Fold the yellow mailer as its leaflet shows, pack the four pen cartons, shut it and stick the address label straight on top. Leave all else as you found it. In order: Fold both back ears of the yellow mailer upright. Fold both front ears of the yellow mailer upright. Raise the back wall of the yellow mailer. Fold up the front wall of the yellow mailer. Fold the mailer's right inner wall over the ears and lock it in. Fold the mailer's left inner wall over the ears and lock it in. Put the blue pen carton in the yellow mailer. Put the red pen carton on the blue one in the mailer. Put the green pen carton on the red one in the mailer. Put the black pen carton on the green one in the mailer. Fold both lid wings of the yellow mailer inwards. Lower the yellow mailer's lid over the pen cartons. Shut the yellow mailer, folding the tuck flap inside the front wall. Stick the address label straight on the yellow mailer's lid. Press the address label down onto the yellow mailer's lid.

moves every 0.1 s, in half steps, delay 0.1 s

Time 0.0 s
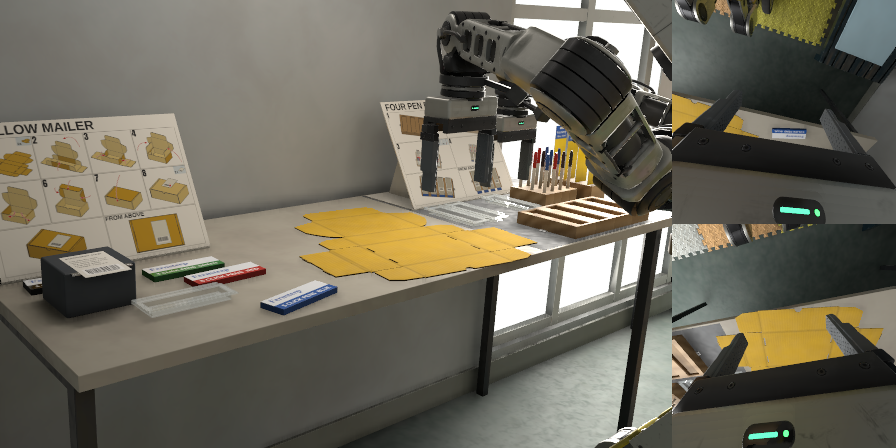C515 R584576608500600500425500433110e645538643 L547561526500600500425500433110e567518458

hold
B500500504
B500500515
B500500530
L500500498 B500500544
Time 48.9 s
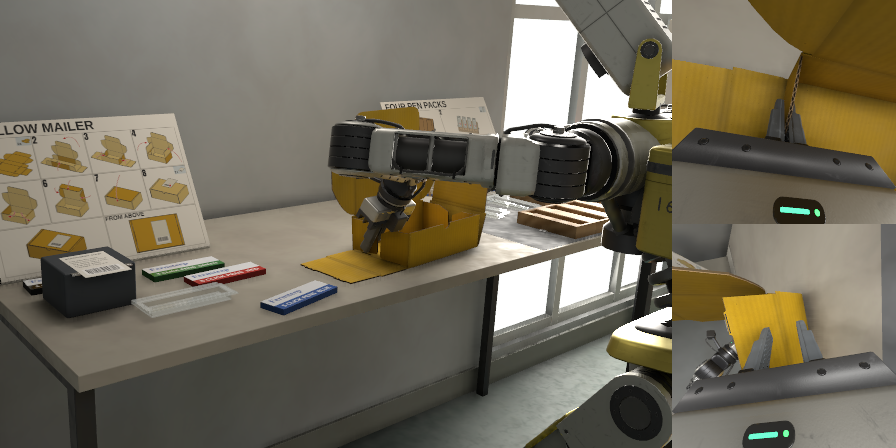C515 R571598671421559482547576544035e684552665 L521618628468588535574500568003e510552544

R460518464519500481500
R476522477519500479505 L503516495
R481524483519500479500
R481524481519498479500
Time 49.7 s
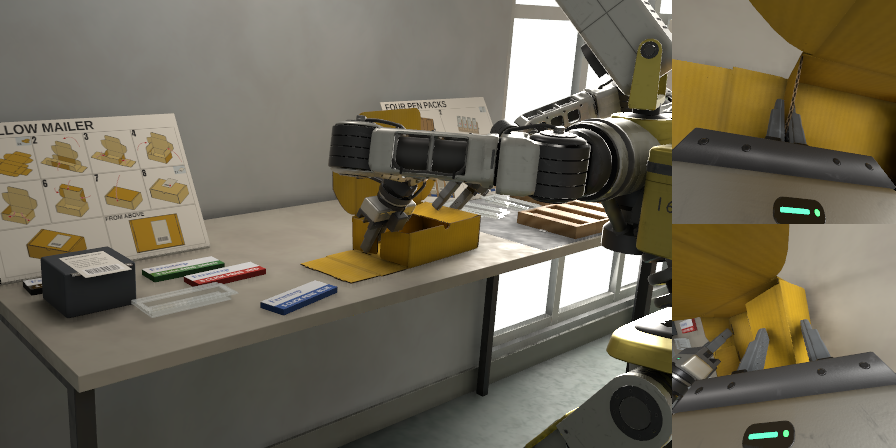C515 R563606663445583505566540564046e660533665 L521618628468588535573500568003e511552544

R498526500524500472500e439474484
R500532500526500472497e437490484
R498534500526500472500e437498484
R500536500524500472500e439506484
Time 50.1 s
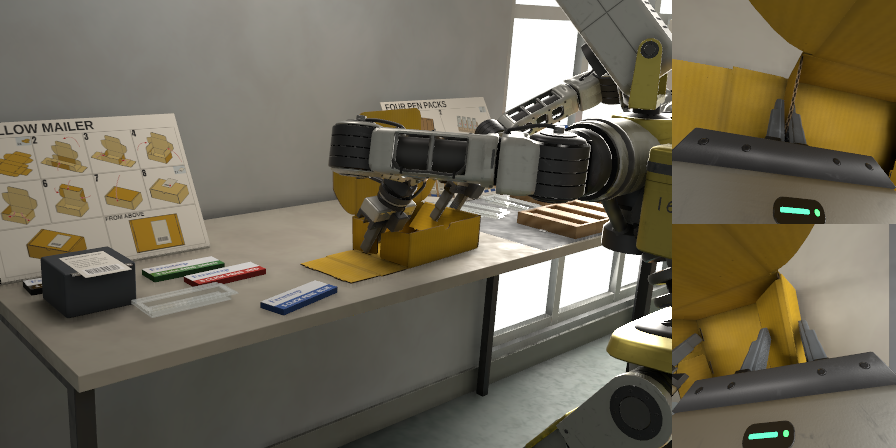C515 R562611662462590522571513569041e647529661 L521618628468588535573500568003e511552545

R500530502523502476497e445506483
R503522504519502481486
R505514505508500489500
R505508503500498498490
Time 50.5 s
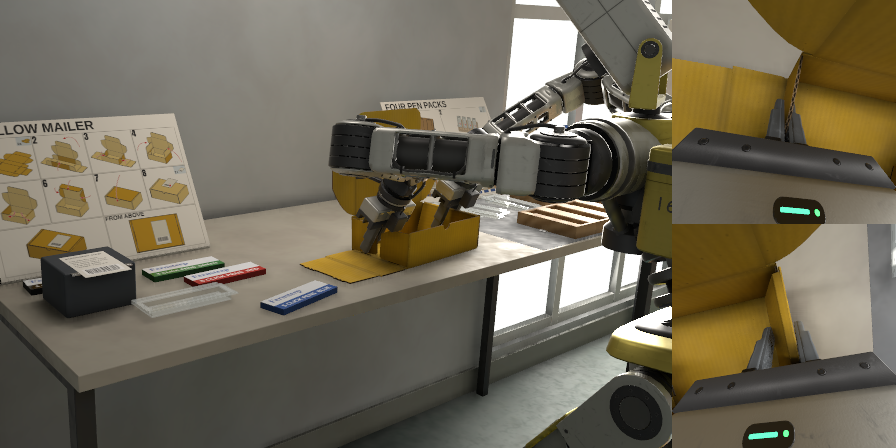C515 R563614663474590535572494569029e638529658 L520618628468588534573500568003e511552544

R509506509498500500490
R514506512499500496490e516512510
R512506512501502496490
hold
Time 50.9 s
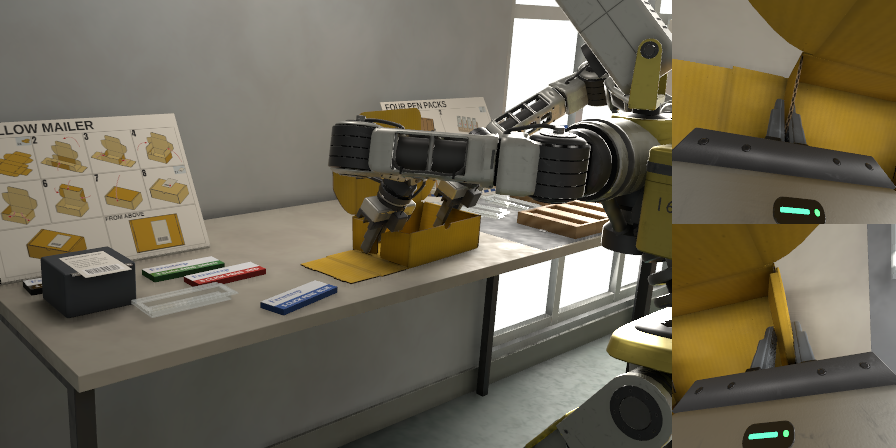C515 R564614664472590532571497570021e642530660 L521618628468588534574500568003e511552545

R507506507503502493490
R505506507503502493490
R505508505501502496491
R503506504492502503491
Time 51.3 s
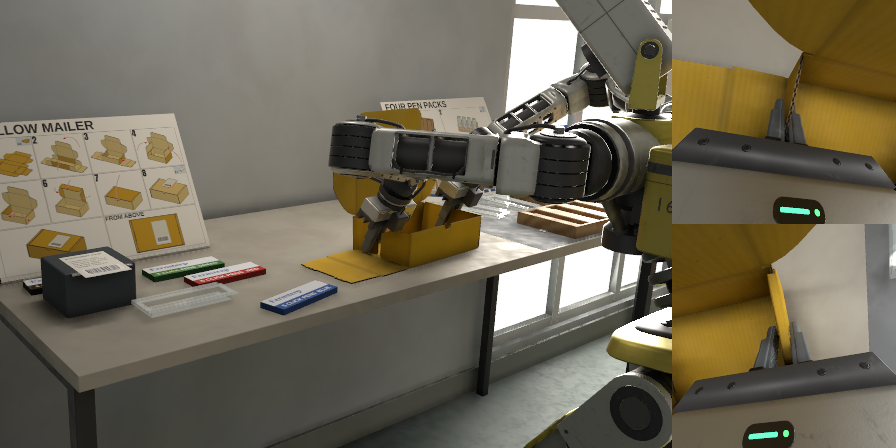C515 R565614664471590532572498570016e643531660 L521618628468588535574500568003e511552544

R500506502487502510492
R500506500496500503494
R500506500505500491495
R500506500505500493495
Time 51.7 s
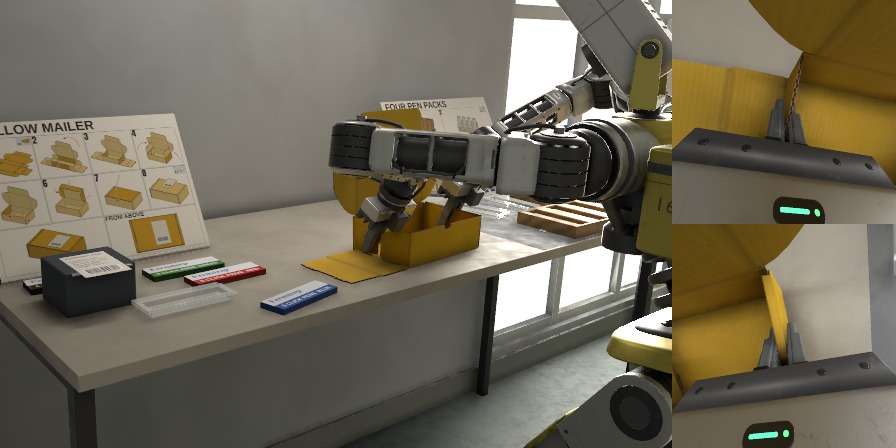C515 R565614665470591530572501569010e644531661 L521618628468588535574500568003e511552544

R500506500500500498495
hold
hold
R498506498498500498508
R498508498
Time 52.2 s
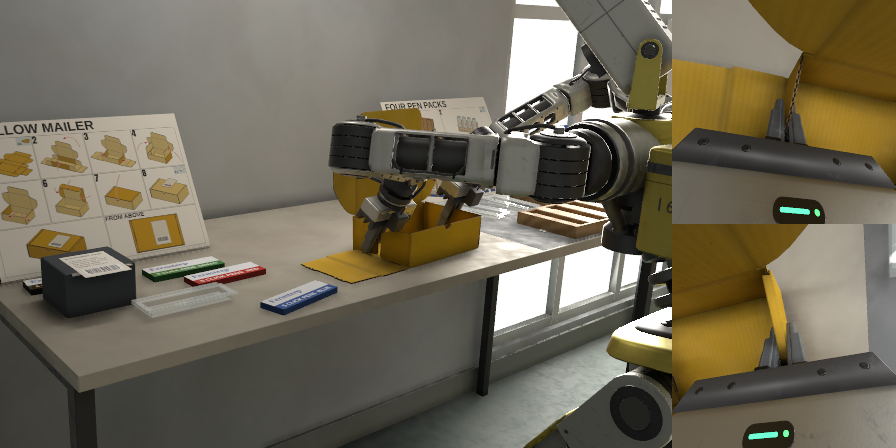C515 R565614665471591531572500569009e644531661 L521618628468588534574500568003e511552544

R498520498
R498532500
R500536498
R500538498
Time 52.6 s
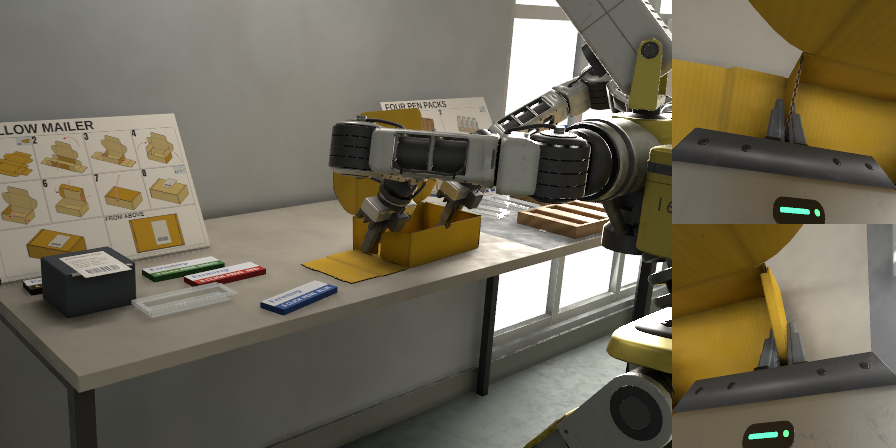C515 R565617665471591531572500569010e643533661 L521618628468588535574500568003e511552544

R500536498
R500540498
R498538500e495530505
Re497526505
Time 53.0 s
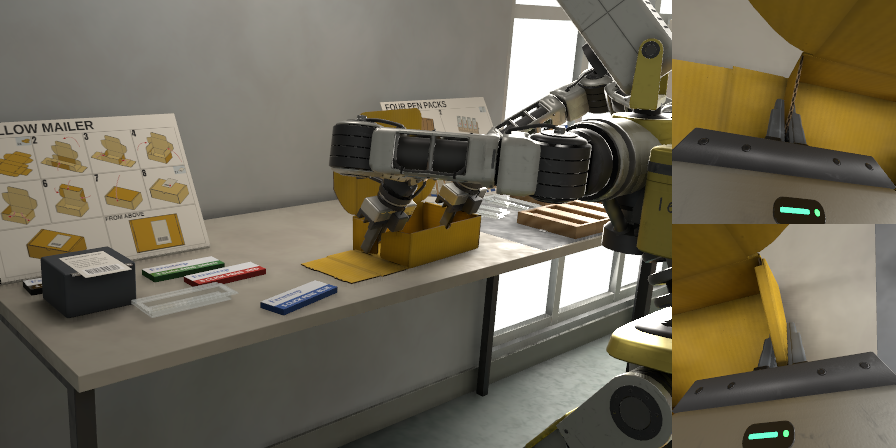C515 R565619665473592529572500569010e642535661 L521618628468588535574500568003e511552545

R496534503505500505500
hold
hold
L498504502500500500500
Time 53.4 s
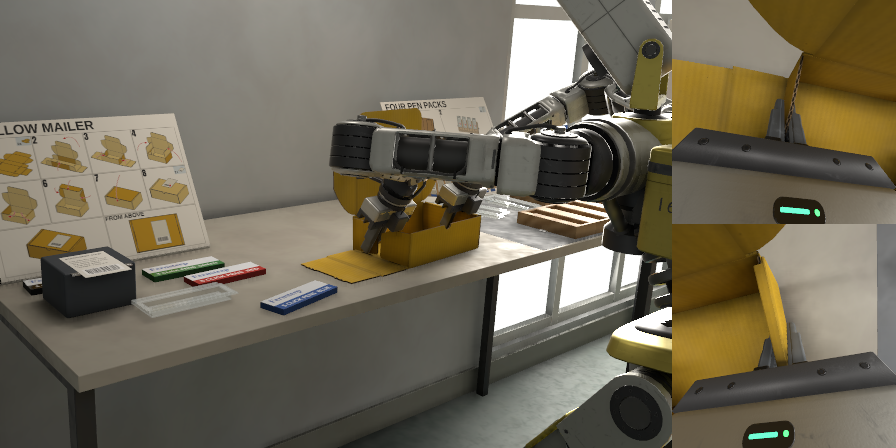C515 R565619665473592528572500569010e643535661 L521618628468588535574500568003e511552545

hold
hold
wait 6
R496516503505500505490 L498504502500500500524
R496500503 L500500500
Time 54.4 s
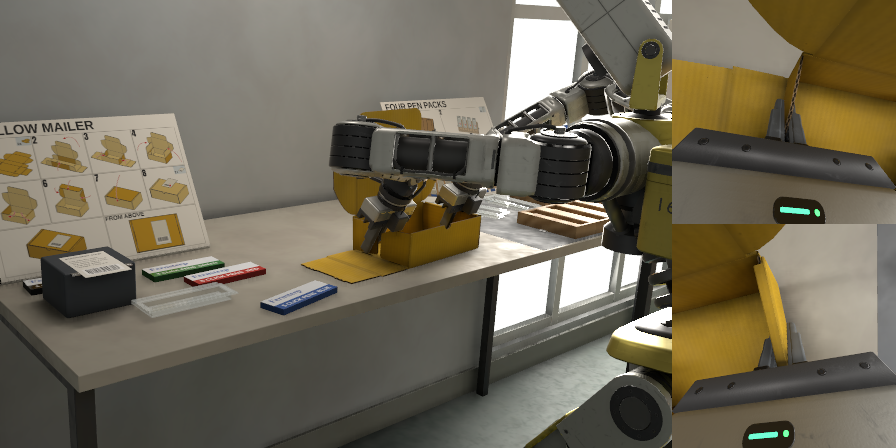C515 R565619665473592528572500569009e643535661 L521618628468588534574500568014e511552545

R496498501 L507486491498500498500
R496498501 L515468479
L519454479
L519448479502500498500
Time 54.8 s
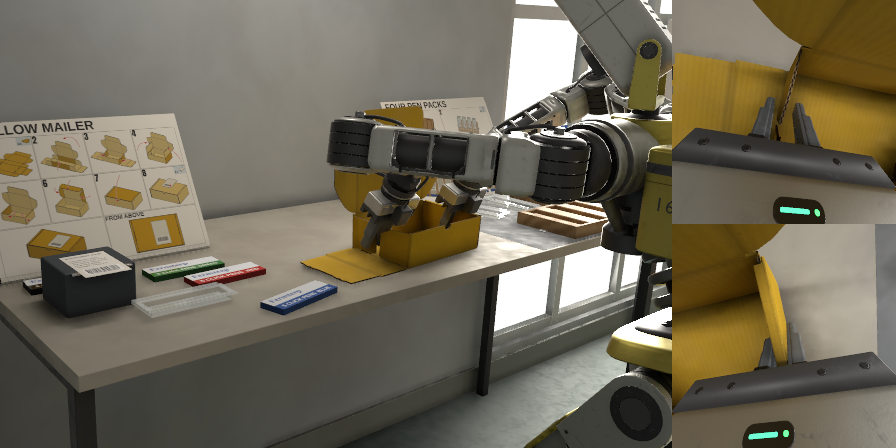C515 R565618665472591530572500570009e643535661 L524612624469589534574500568027e510549542

L523438478509496491500
L520436473517494481474
L491458467522496474500
L457484462524498472500
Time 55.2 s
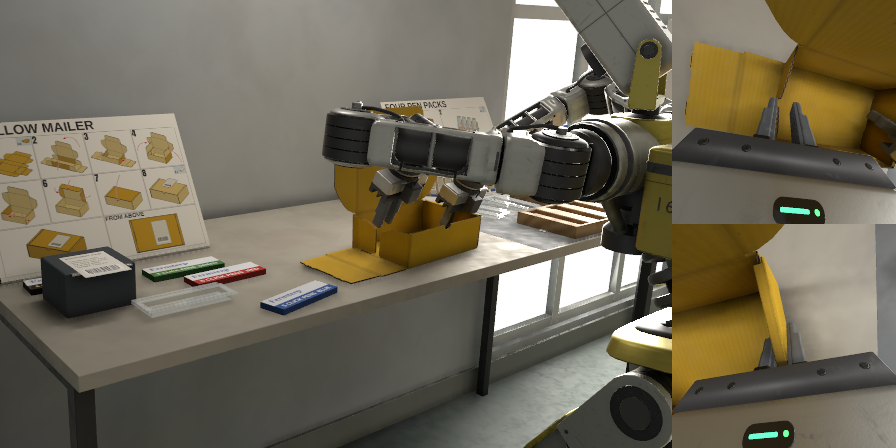C515 R565618665471591530572500570009e643535661 L526600618479588543571483569000e507546529

L445498458524500472500
L445498458524502474500
L445496458524502474500
L443496459524500474500
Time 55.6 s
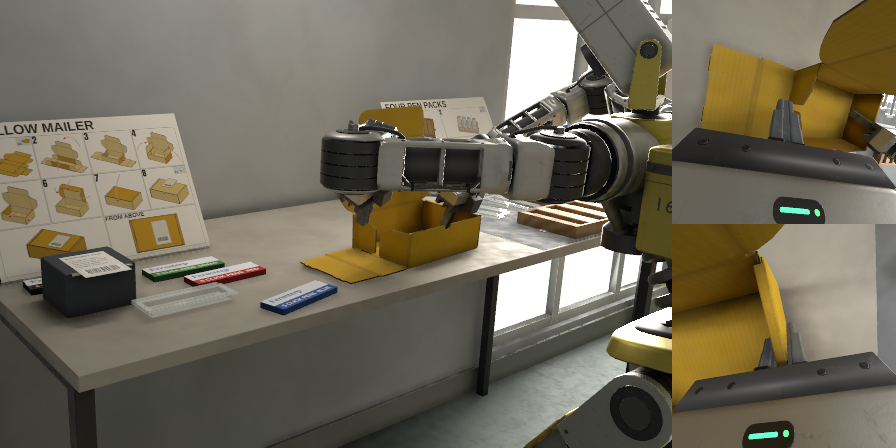C515 R565618665471591530572500570009e643535661 L514599609497581559565457563000e509551505

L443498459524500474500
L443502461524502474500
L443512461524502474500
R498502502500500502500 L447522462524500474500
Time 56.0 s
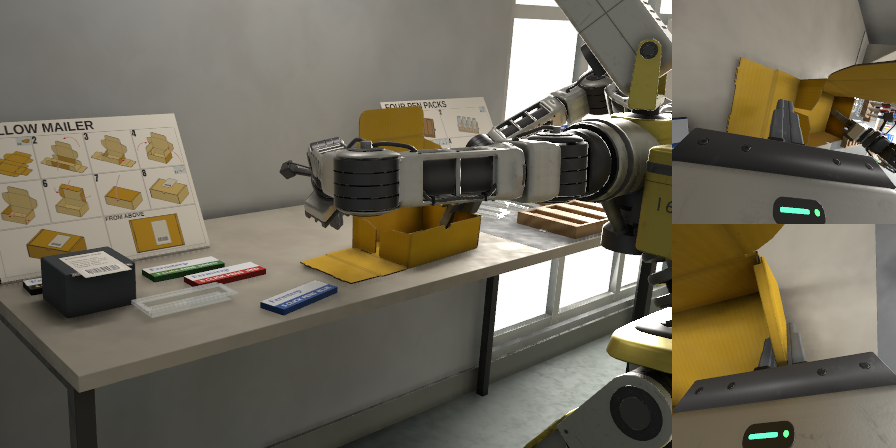C515 R565618665471591530572500570009e643535661 L501599600513568572554434552000e513554491

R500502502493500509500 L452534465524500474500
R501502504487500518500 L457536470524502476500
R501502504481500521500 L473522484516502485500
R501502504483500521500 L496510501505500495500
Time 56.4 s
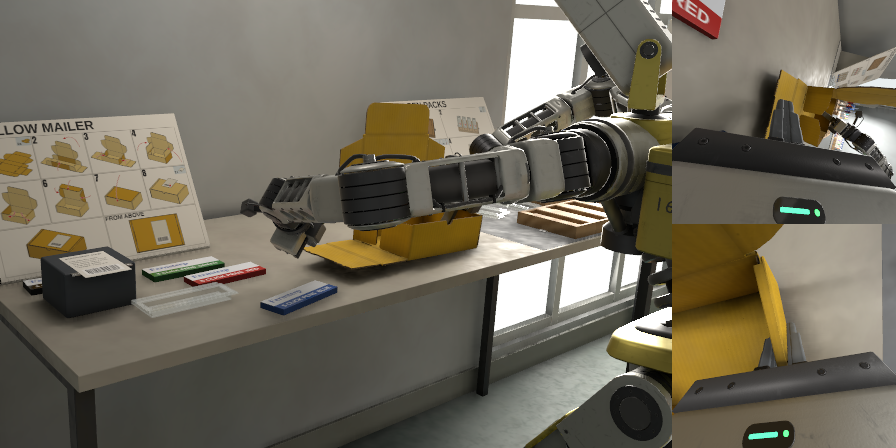C515 R565618665463591521571513569011e650537664 L492606594523552582541418540000e515558488

R503502504490500514500 L524512523
L543520540
R500504500 L548522547e488502526
R498504500502500502500 L548520545
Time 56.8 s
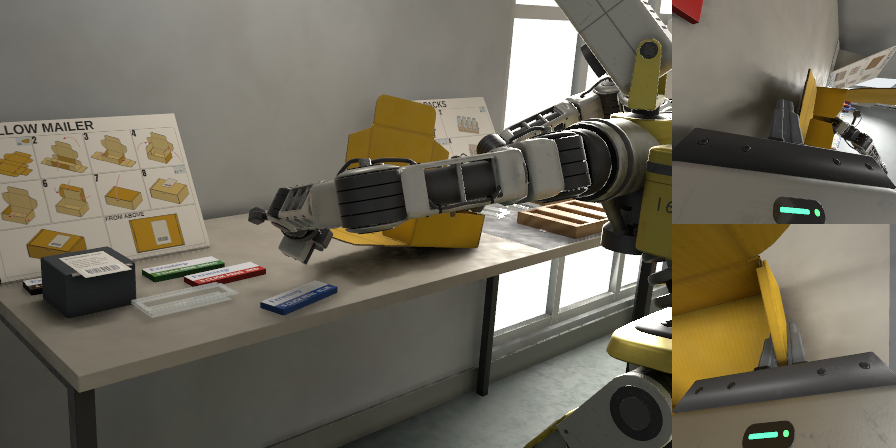C515 R565618665458589517571520568009e653539665 L500609601523552582541418540000e513559492

R498504498509500494500e479488493 L534510535
R498504498516500485500 L522500521
R498504498520500483500 L517482518
R498504498520500483500 L522468521
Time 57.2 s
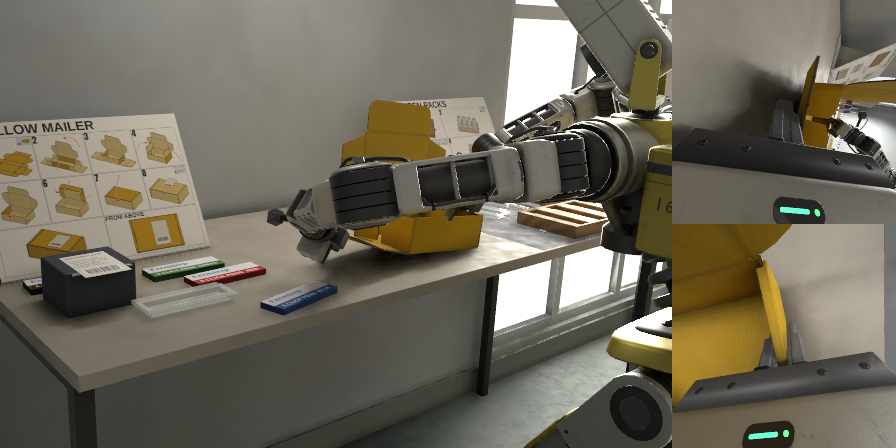C515 R565618665467591525572508569009e647536663 L506609607523552582541418540000e512559495

R498504498515500490500 L522460521
L520460521500500500510
L522468525498500502509
L526478526497500505507
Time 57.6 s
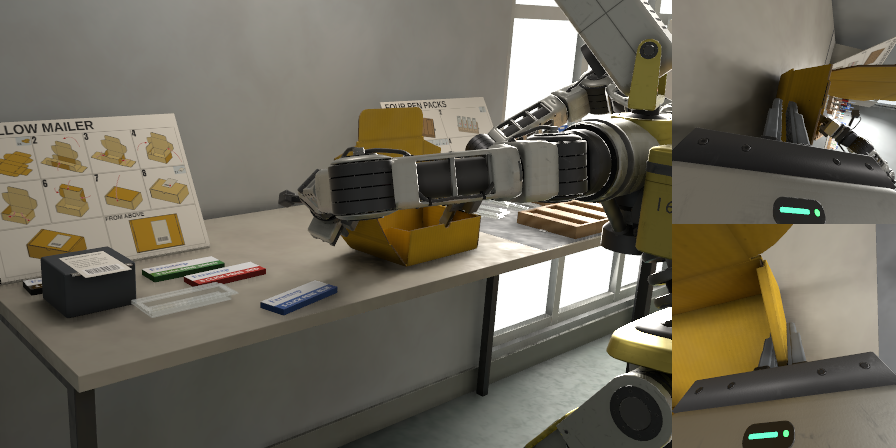C515 R565618665470591529572501569009e644535661 L510601612523553582542419541009e511556497

L529482528497500505500
L531486529495500505520
L541498538489500510500
L545508543484500515506
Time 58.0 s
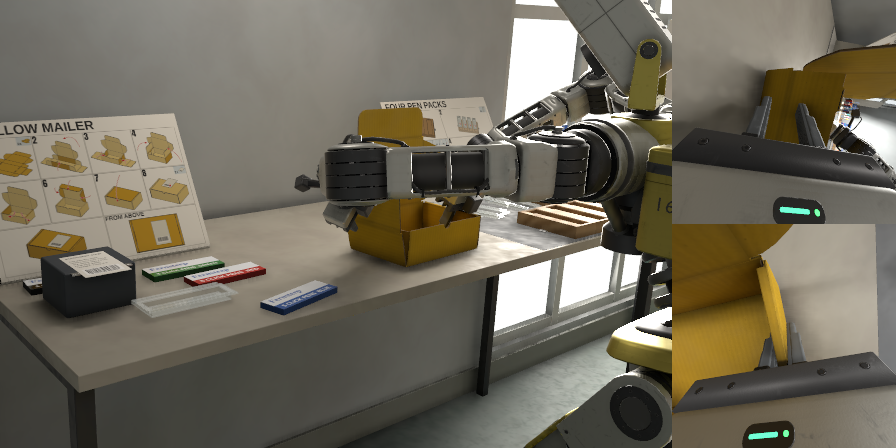C515 R565618665471591530572500569009e643535661 L518599618519558579546424545035e509552504

L538516536480500517500
L524520524481500519505
L519524519481500519500e497472555
L519524517479500520500
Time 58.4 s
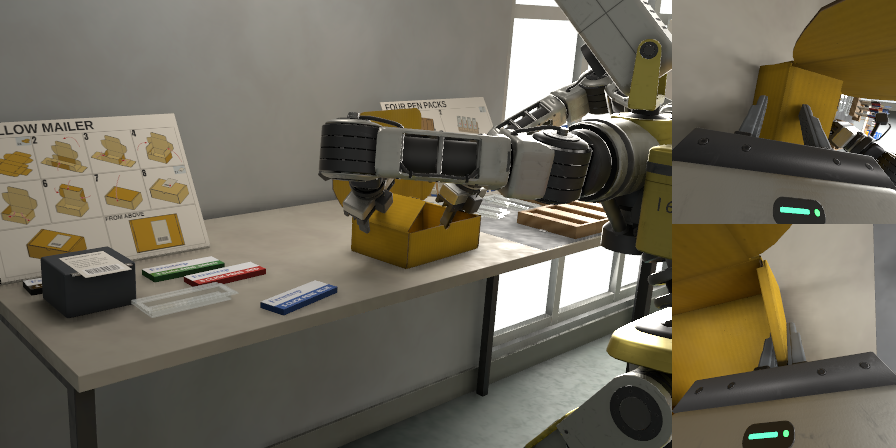C515 R565618665472591530572500569009e643534661 L524602625510571570556438555046e507545517

L516524514475500522500
L509524507474500524500
L503524504474500524500
L502524502474500524497
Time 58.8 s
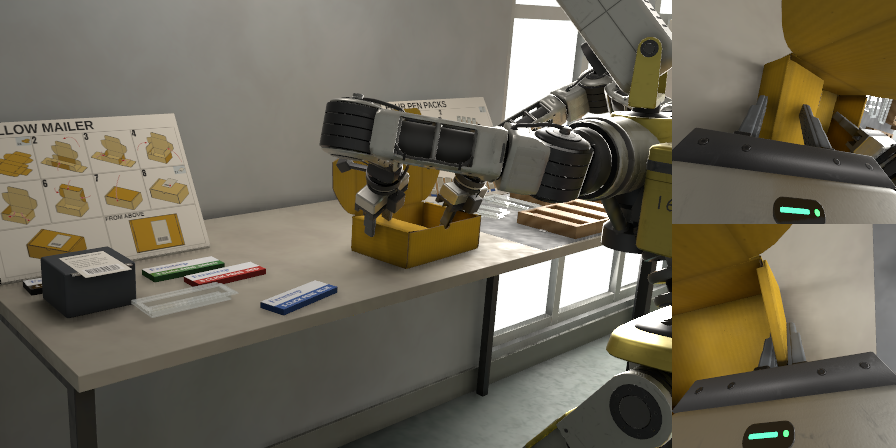C515 R565618665472591530572500569009e643534661 L526606627496583556566460564046e508541529

L502528502472500527500e514478563
L500530500472500527497e519480566
L500534500472500527500e521486566
L498532498474498526500e525490569
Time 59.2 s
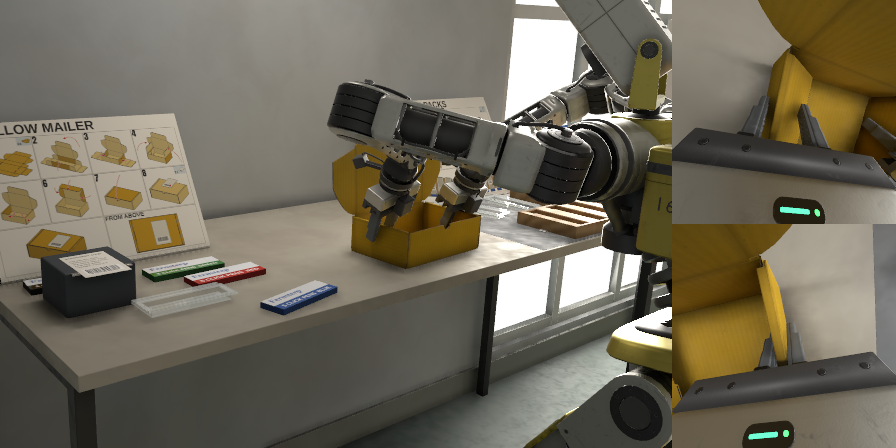C515 R565618665472591530572500569009e643535661 L527611627479590539571487569042e512537543

L498526498476498524500
L497520496479500520485
L495512495
L497506494498500500490
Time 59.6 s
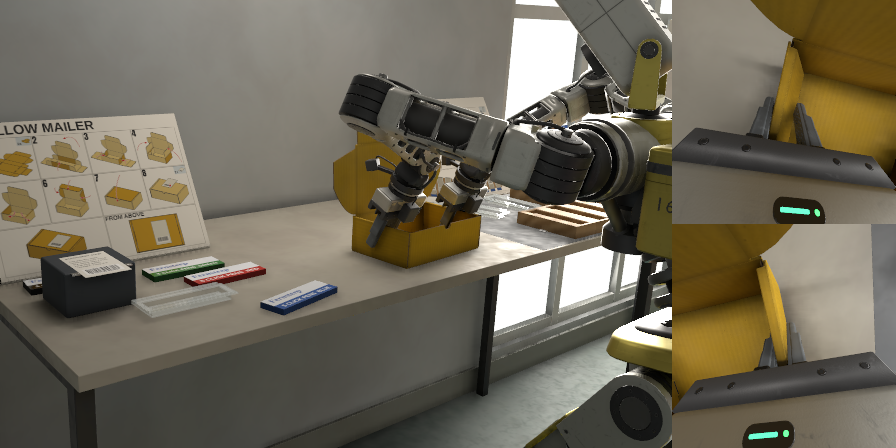C515 R565618665472591530572499569009e643535661 L525614626466590527571506570030e516535552

L492504489500500498490
L488504486498500500490
L488504490496498501490
L491504493494498503490
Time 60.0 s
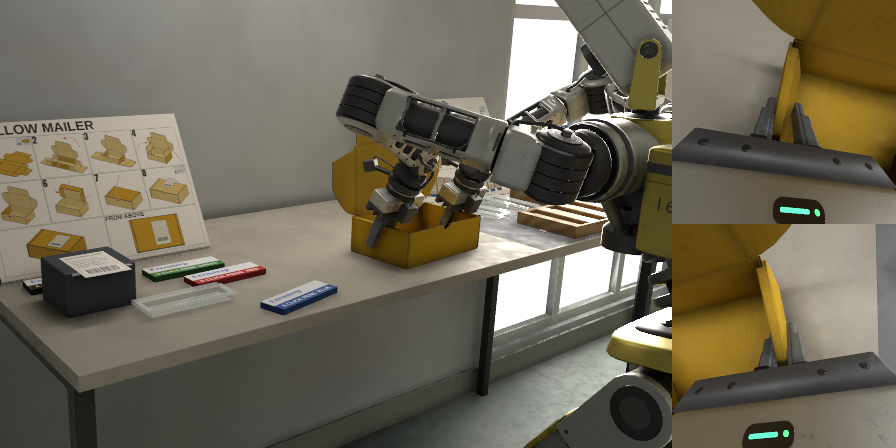C515 R565618664471591530572501569009e643535661 L525614625469590530572502569022e514536549

hold
L493506495492498503490
L495506495492498503490
L495506495494498503490
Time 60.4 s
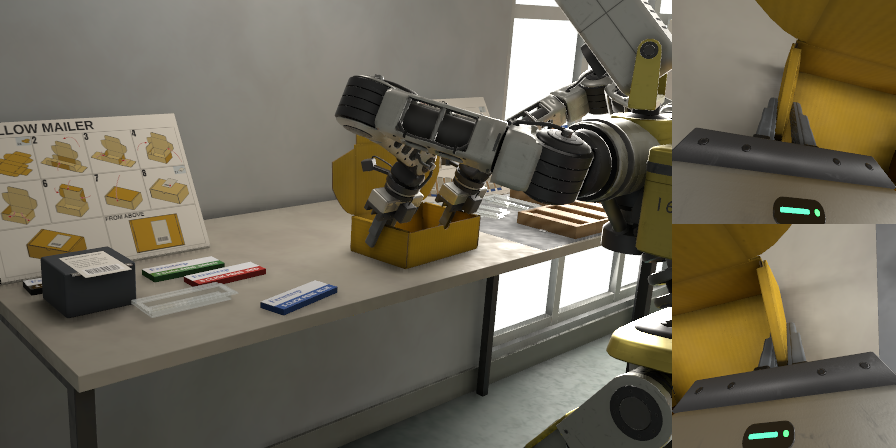C515 R565618664471591530572500569009e643535661 L524614625469590530572502569019e514536548

L497504496503498495491
L500504498508498489492
L500504500501498496493
L500504500493498505494
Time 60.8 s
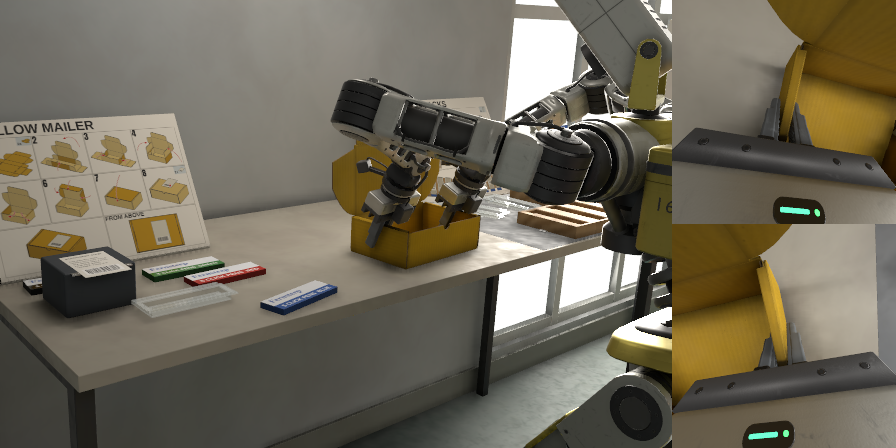C515 R565618665471591530572500569009e643535661 L524614625473590534572496570012e512537545

L500504500491500506494
L500504500496500503494
L502504502498498500495
L502504502500498498495
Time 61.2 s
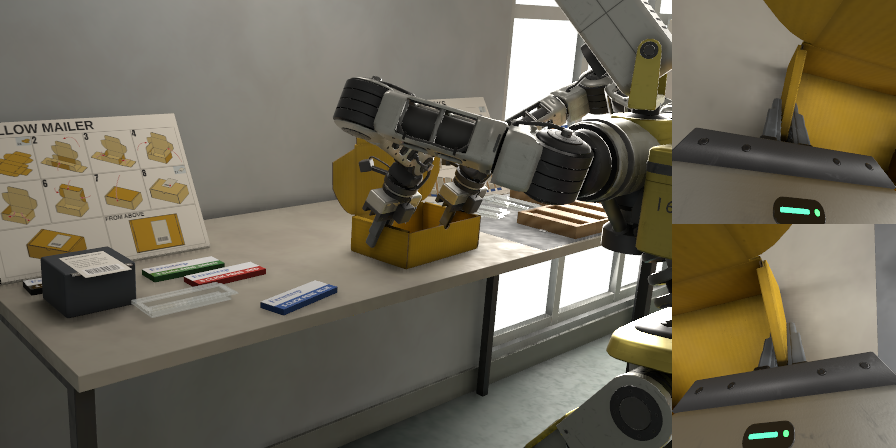C515 R565618665471591530572500569009e643535661 L524614625470590530572500570009e513536547

hold
L500504502500500498508
hold
L502508502
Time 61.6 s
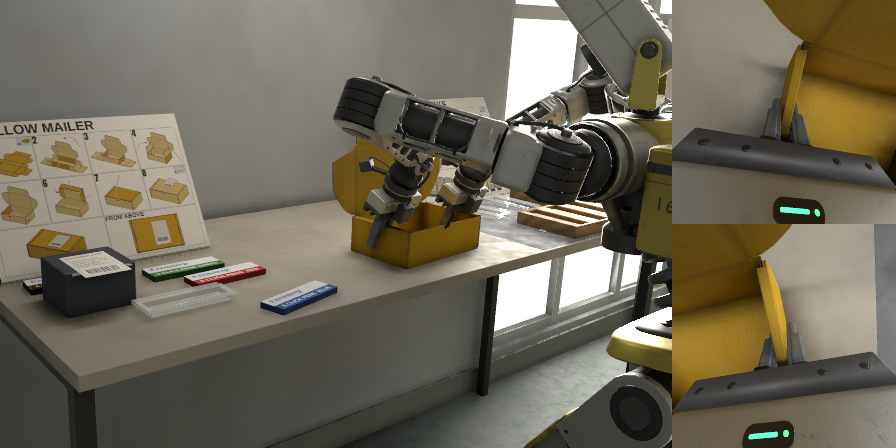C515 R565618665471591530572500569009e643535661 L524614625470590530572500570010e513536547

L502520500
L502532500
L500538500e502514512
L500538502
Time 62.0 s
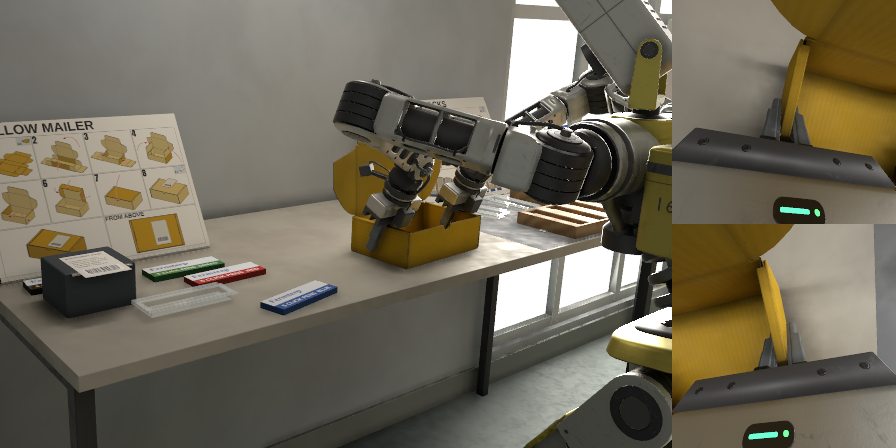C515 R565618665471591530572500569009e643535661 L524618625470590531572500570010e513538548

L500538500
L500540500500500500508
L498538500
hold
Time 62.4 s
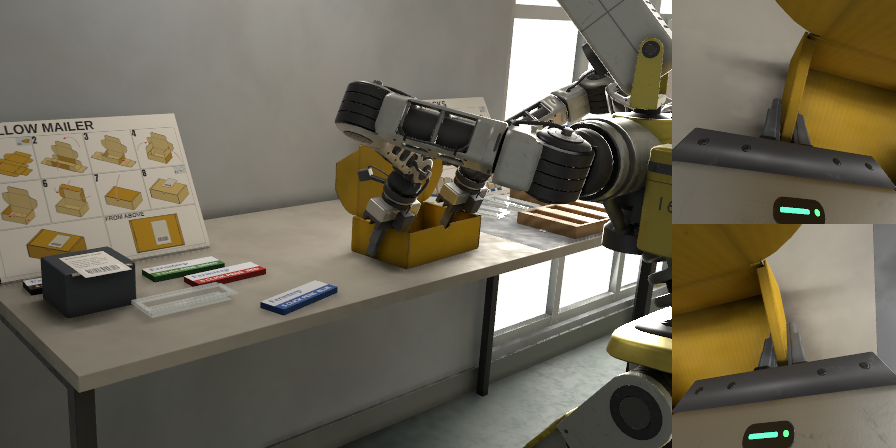C515 R565618665471591530572500569009e643535661 L524619624472592528572500570010e514538549

hold
L496534503
hold
hold
hold
hold
R498504502500500500500
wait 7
R498504502500500500518 L496514503507498505518
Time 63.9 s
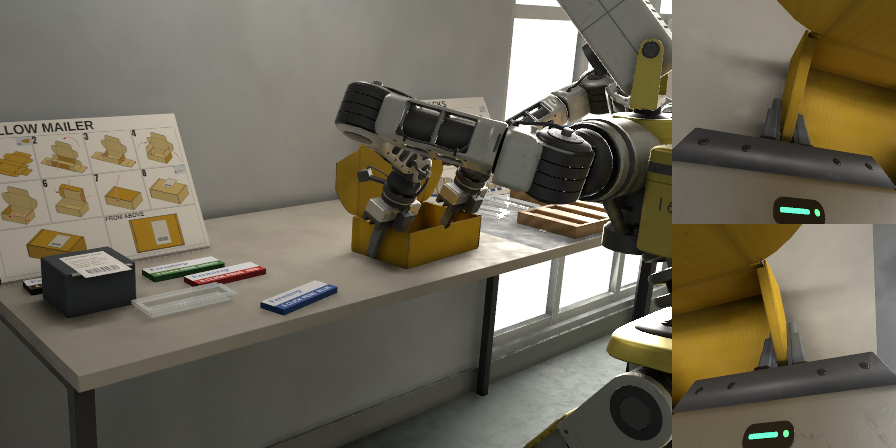C515 R565618665471591530573500569009e643535661 L524619624473592528572500570010e514538549

R500498500 L498492500
R509466491500498500500 L509458491
R521430478 L521424480e502454475
R528412471502500502500 L526410474
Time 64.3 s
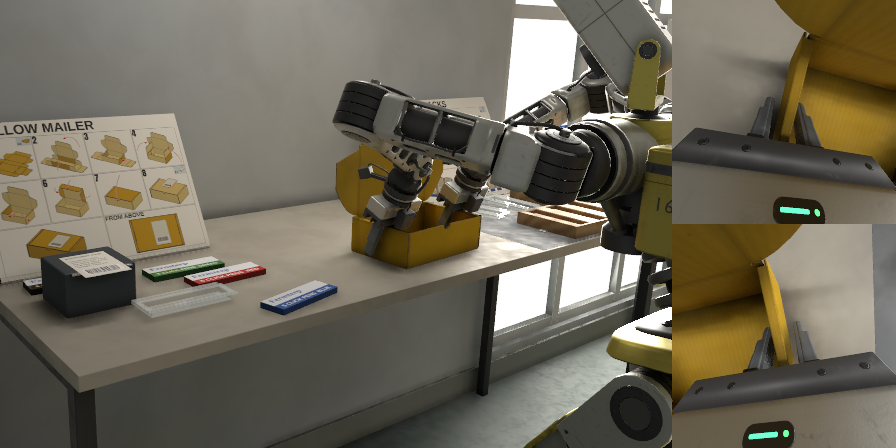C515 R567613663471591530572500569027e647530661 L526613623471591529571500570028e513533545

R532418471500500500538 L524420470500502502540
R552432473497500496500 L503454465496516499540
R577446477493500493500e572466497 L481484458493528495512
R588454478491500491500 L470500454493532493500
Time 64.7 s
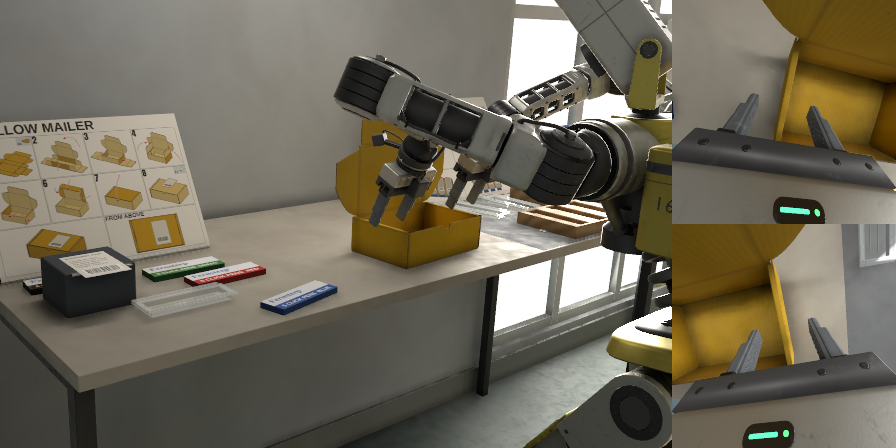C515 R577596657472592529572500570065e660521660 L528599615474592531577501564069e512528534

R590456478491500491500 L470502454493534493500
R589456476492500491500 L470502454491534495500
R589456476492500489500 L468502452489534496500
R590454478490500489500 L468502452489534496500
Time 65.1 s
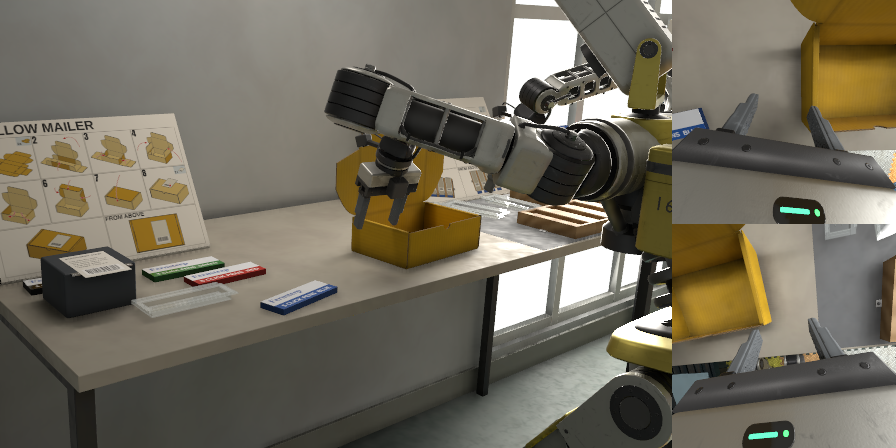C515 R596586652477595523572500570065e679519659 L522599605486594530591500543069e510532519

R590454478491500491500e586504478 L468502452489534498500
R590456478491500491500 L468502452489534498500
R590456478490502489500 L468502452489534498500
R590454478490500489500 L468502452490534500500
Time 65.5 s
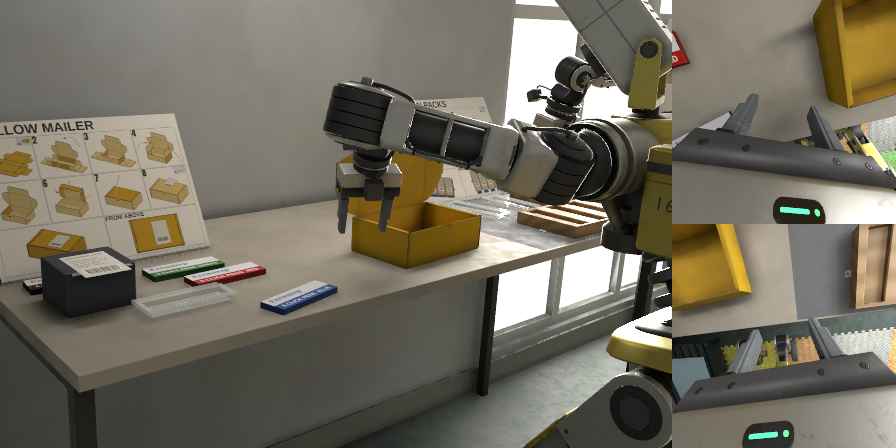C515 R616576647483597517572501570065e697522654 L514600594496597525598500518069e510536508

R584456478492500491500 L468500452490534500500e505508469
R552474486 L466500451490534500500e506506473
R517492495497500496500 L466502451488534502500e506506473
L466502451488534502500
